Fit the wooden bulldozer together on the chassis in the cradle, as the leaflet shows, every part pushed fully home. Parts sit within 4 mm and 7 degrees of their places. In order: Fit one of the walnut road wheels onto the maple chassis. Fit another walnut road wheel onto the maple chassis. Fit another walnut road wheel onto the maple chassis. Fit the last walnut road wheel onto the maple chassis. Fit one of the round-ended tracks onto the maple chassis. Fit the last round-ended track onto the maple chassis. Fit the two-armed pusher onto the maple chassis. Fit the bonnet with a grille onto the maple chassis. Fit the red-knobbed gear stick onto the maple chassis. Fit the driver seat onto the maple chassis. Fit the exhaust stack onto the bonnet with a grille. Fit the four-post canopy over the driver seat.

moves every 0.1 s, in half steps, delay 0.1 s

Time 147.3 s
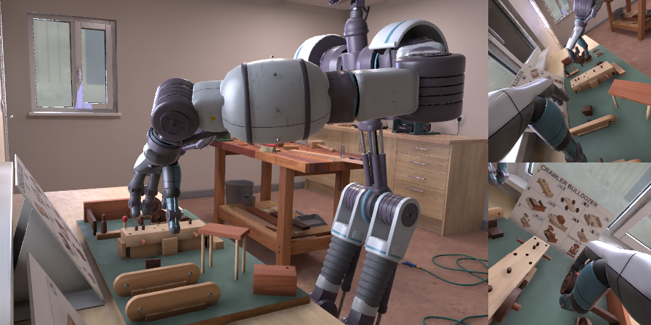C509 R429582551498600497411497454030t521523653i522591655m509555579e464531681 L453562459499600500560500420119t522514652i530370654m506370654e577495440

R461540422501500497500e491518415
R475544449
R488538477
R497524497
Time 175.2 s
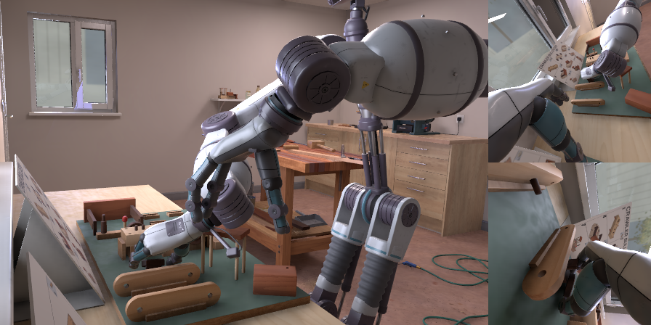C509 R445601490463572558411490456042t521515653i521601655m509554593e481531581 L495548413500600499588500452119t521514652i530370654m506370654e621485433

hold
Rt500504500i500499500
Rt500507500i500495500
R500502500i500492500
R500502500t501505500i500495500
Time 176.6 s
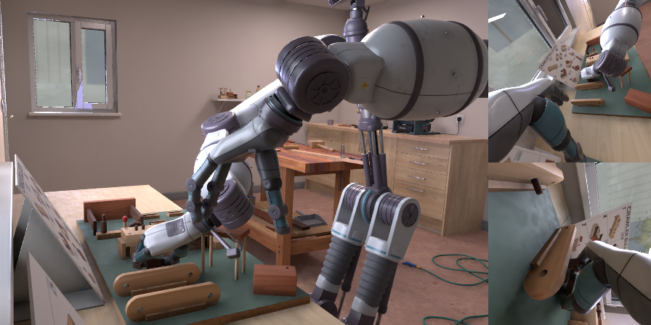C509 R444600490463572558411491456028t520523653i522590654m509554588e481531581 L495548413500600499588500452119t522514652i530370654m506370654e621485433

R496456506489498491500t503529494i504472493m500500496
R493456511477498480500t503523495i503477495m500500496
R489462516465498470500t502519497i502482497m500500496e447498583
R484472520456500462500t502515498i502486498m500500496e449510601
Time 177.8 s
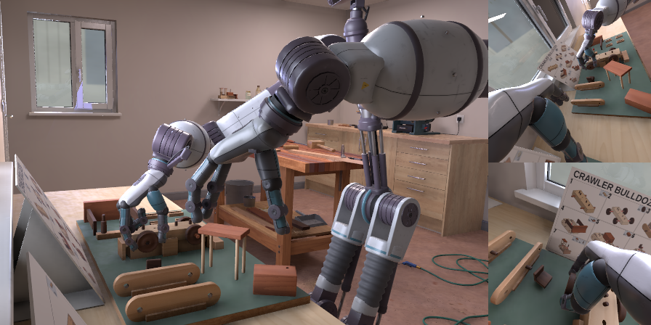C509 R439590498524595483411515456030t521523653i522591655m509556579e466542632 L495548413500600499588500452119t521514652i530370654m506370654e621485433

R499518503i503480496 L501500497
Rt502520497
R500500500
Rt501519497i502482496
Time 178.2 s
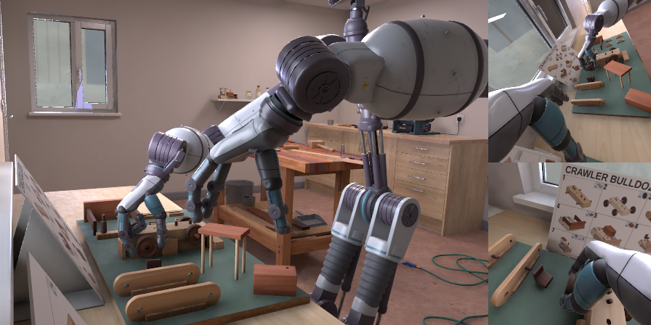C509 R438592499528593476412515456030t521523653i522591655m509556579e469546637 L495548413500600499588500452119t521514652i530370654m506370654e622485433

Rt501518497
Rt501517497i502483497
Ri502484497
hold
Rt501516497
hold
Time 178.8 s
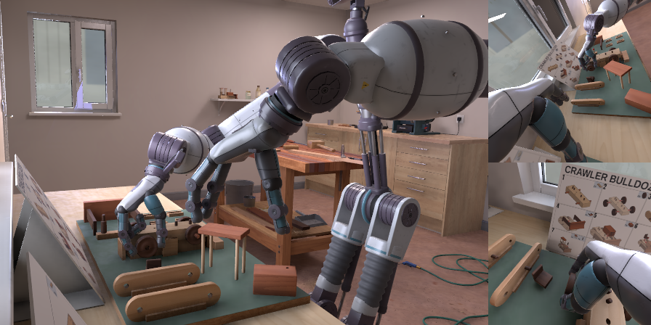C509 R438592499528593476411516456030t521523653i522591655m509556579e469546637 L495548413500600499588500452119t521514652i530370654m506370654e621485433

R499500503499500498500
R497500505t501518497
R497500509497498499500t502519497i503482497
R497500509497498499500
R495500510
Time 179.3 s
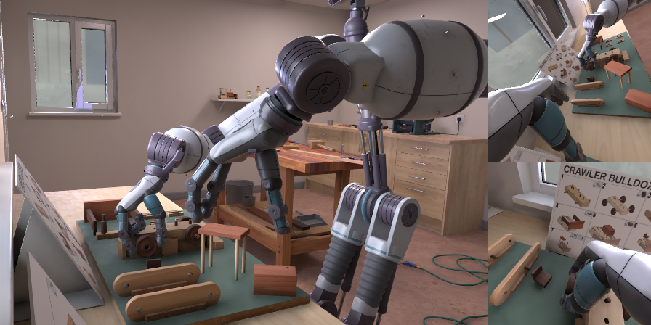C509 R438592500529592475412516455030t520523653i522591655m509556579e469547639 L495548413500600499588500452119t521514652i530370654m506370654e621485433

R497500509
R497500509t502517497i502484497
R496500508t502515498
R494500508i501485497
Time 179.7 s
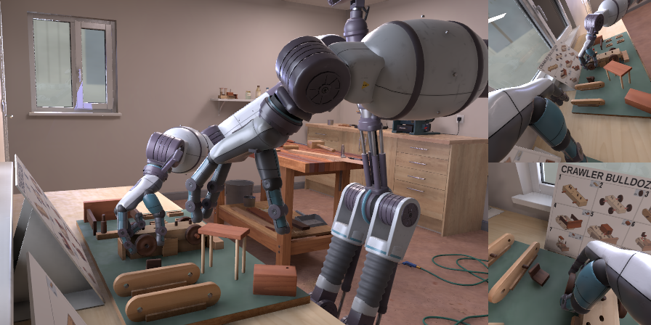C509 R437592502529592475412516455030t520523653i523591655m509556579e468547641 L495548413500600499588500452119t521514652i530370654m506370654e621485433

R495500510t502514498i501486497
R495500510
R495502510t501516497i502486497
R494502513t501518497i502483497
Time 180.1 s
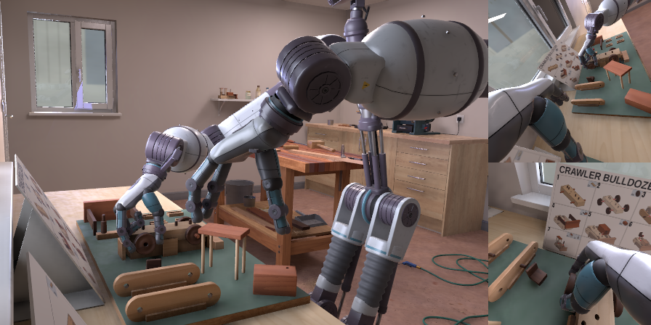C509 R436592503529592475412516455030t521523653i522591655m509556578e468546642 L495548413500600499588500452119t522514652i530370654m506370654e622485433

R500500500500500500500t502521496i503480496
R501502497t501521496i503479496
hold
hold
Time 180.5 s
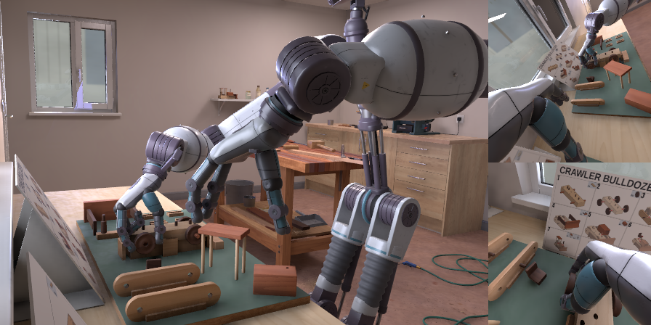C509 R436592504529593475412515455030t521523653i522591655m509555578e468547643 L495548413500600499588500452119t521514652i530370654m506370654e621485433

hold
hold
Rt502519496i502481496
R497502503499502496500t502518497i502482497
R496502508t502517497i502483497
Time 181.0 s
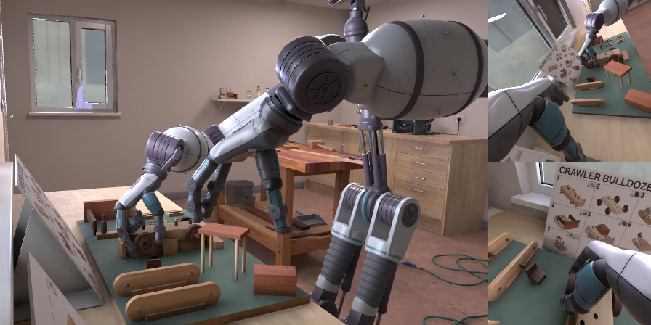C509 R436592504529593475412515455030t520523653i522591655m509555578e468547643 L495548413500600499588500452119t522514652i530370654m506370654e621485433

R493504511
R492504513t502515498i502484497
R492504515i502485497
R492504515t501514498
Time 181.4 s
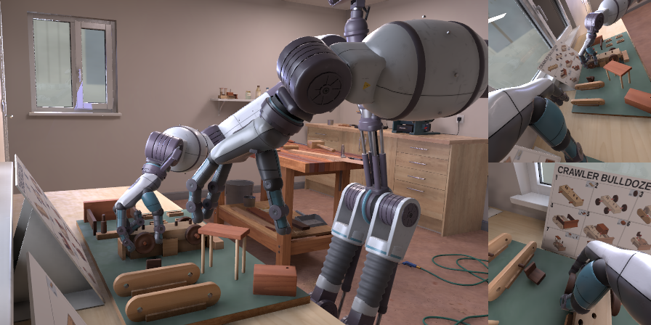C509 R435592505529592475412515455030t521523653i522591655m509555578e468547645 L496548413500600499588500452119t521514652i530370654m506370654e621485433

R492504513i502486498
R492504513
R495504510t501515498
hold
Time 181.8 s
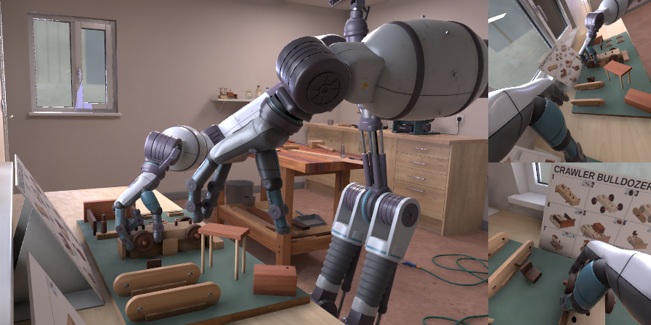C509 R434592507529592475412515455030t521523653i522591655m509555578e468547646 L495548413500600499588500452119t521514652i530370654m506370654e621485433

R498502501500500500500t499509498i501490498 L498500501
hold
R498502501499500498500
Rt499509499
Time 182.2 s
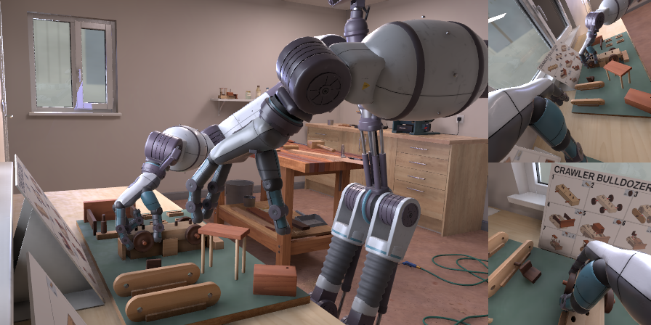C509 R434592508528593475412515455031t522522653i522591655m509555578e468547646 L495548413500600499588500452119t521514652i530370654m506370654e621485433

hold
hold
Rt499516497i502485497m500500502
Rt500525495i504476495 Li501500500
Rt500527494i504475494 Li502500500m501500500
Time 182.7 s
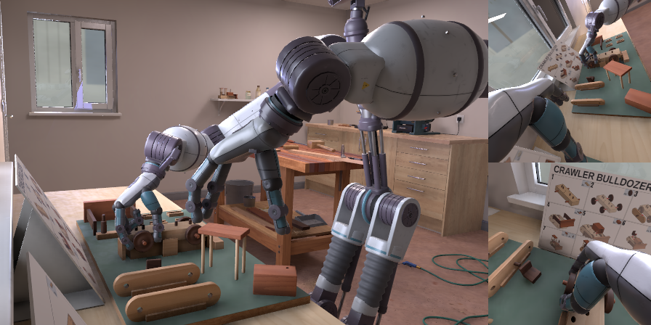C509 R434592508528593475412515455030t522523653i522591655m509555578e468547646 L495548413500600499588500452119t521514652i530370654m506370654e621485433

Ri504474494m500501501 Li503500500m502500500
Rm500501500 Lm503500500
Li502500500
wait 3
Rt500518497i502482497 L484516516500506500500t500498501i500505501m500502500
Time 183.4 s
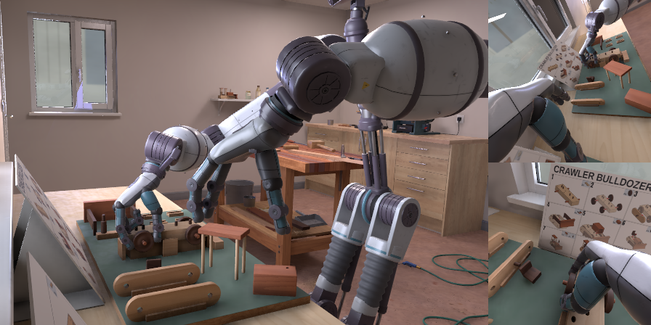C509 R434592508528593475412515456030t521523653i522591655m509555578e468547646 L495548413500600499588500452119t521514652i534371654m509370654e621485433

R498502501501500496500t500505499i501495499 L468532530500512500500t500495501i500508501m500506500
R498502501t500499500i500501500 L451552544500522500500t500492501i500511500m500509500
L443562551500530500500t500489501i500510500m500511500
Rt500499500 L442568555500534500500t500488501i500510500m500511500
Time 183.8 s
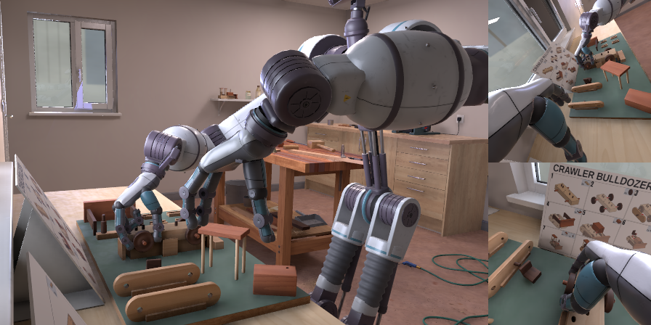C509 R434592508529592475412516456032t522522653i522593655m509555578e468546646 L488556420500600500581500442109t522509653i533381655m509377654e610490434

R500498500t500499500i500500499 L442568553500536500500i500510500m500511500e415530509
R501476497t499497500i500503500 L442568553500538500500i500511500m500511500
R502448493t499493500i499507500m500500503 L442568553499538498500t500499498i500511500m500511500
R499418496498496501500i499508500m500498509 L446566552498534501500t500496499i500511500m500511500
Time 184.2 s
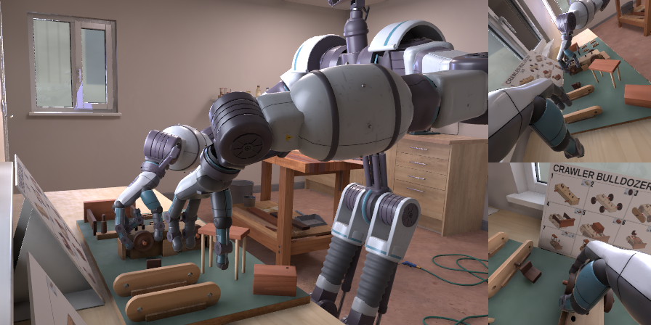C509 R435591508530592475412517456034t522521653i522595654m509556579e468546646 L477569430500600500565500424086t522497654i533392655m509389654e596496436

R494408506501490502500t500497500i500505500m500499511e474456504 L451564548498528501500t500492499i500511500m500511500
R479412532504476505500i500501500m500499509e466444524 L463550535500518500500t500490500i500511500m500511500
R464424556505462509500m500501506 L476532523500510500500t500489500i500511500m500511500
R453448575505450509500 L489520512t500489500i500511500m500511500
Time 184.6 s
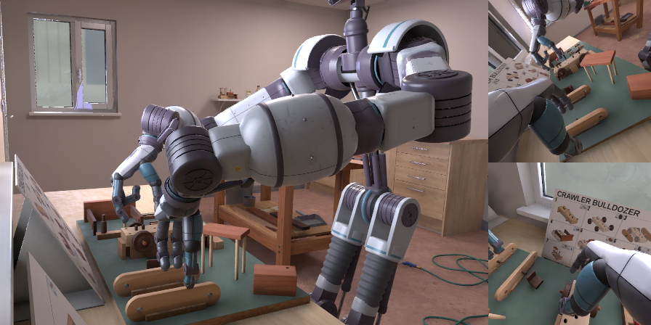C509 R431570511529594480417514445042t522515653i522601655m509554590e461535650 L466583440500600500547500412063t522489653i533408655m509404654e578505442

R449458580504444511500 L497506503498502501500t500489500i500505500m500510500
R448468585504442513500m500500501 Lt500489500i500504500m500505500
R450476584503440514500 Lt500489500m500504500
R450482584501440515500 Lt499500500m500501500
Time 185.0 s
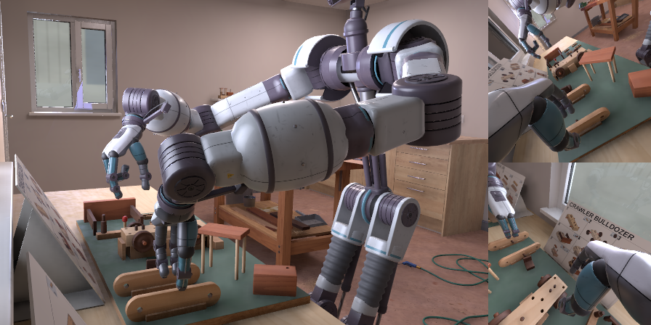C509 R421562529524597495445509417042t522516653i522600655m509555592e457526662 L465585441500600499546499411040t522476653i533416655m509415654e578505442

R448484585499440515500 Lt500492499i500505499m500506499
R449490587496440514500 Lt500499500i501500500m501500500
R447492589496440514500 Lt500495500i500499500
R447496594496442514500e499480534 Lt500494499i500501500m500501499
